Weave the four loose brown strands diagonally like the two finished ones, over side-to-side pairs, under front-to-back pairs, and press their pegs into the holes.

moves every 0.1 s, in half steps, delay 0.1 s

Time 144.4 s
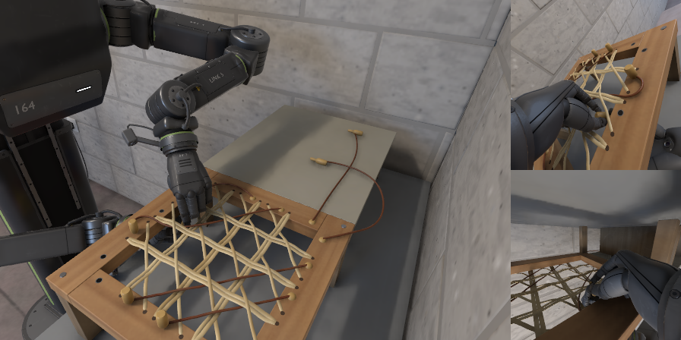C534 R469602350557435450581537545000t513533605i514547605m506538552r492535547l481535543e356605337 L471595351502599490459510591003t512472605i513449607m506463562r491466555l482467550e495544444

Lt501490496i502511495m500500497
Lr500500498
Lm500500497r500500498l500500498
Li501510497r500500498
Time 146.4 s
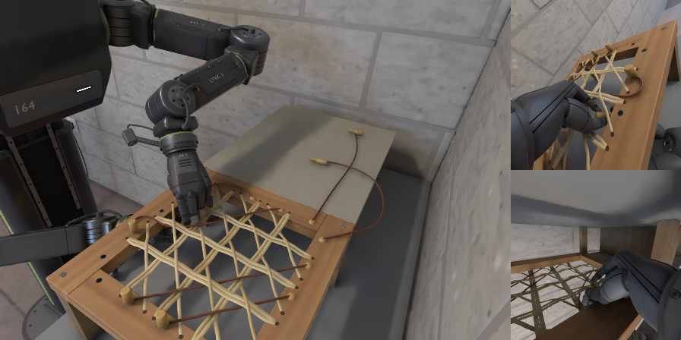C534 R469602350557435450581537545005t513526605i513552606m506537557r492534551l482533547e356605337 L471595351502599490459510591003t512472604i513450606m506462553r492465547l482465543e495544444

R496518501503500514500m500499503 L503452508507522484500
R496516501503500514500m500499503r500500502 L506442509509526482500
R496512501502500510500l500500501 L506438509509528480500
Rm500500502r500500502 L506438509509528480500
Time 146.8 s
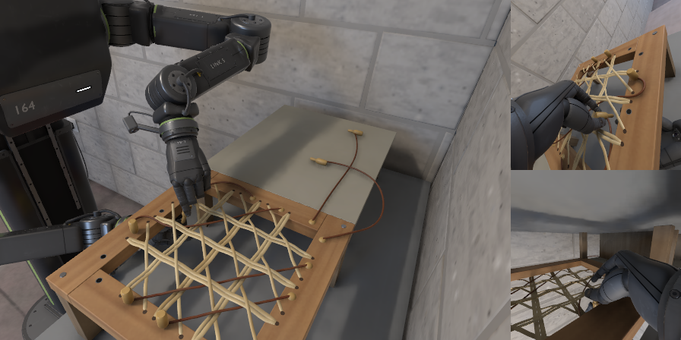C534 R468605350562440449579542545006t513526605i513553606m506535560r492534553l482533549e354605338 L472587352509599493471509595003t512472604i513450606m506462553r492465547l482465543e496538444

L505438507509530480500
Rm499501501 L501440506508532478500
L497440507510536476500
L493442507512538475500e496442503
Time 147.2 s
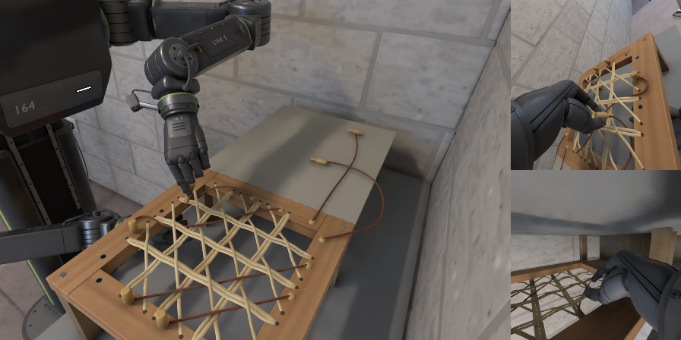C534 R468605350563441449578543546006t513526605i513553606m505536562r492534555l482533550e354605339 L473578353520598495489507599003t512472604i513450606m506462553r492465547l482465543e496529445

L491442508512538475500e494440503
L491442506512538475500e492440499
L493448505510534478500
L495458505507526480500
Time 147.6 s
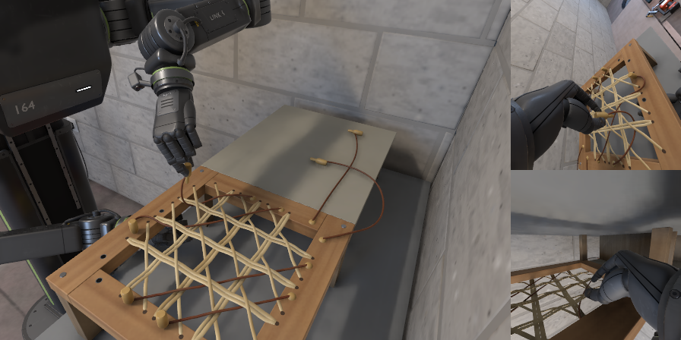C534 R468605350562441449578543546006t513526605i513553606m505536562r492534555l482533550e354605339 L473568354533594496511501599003t512472604i513450606m506462553r492465547l482465543e495519446

L482480511504518487500
L455510522t503490497r500499500
L432538529502504498500
L420558529
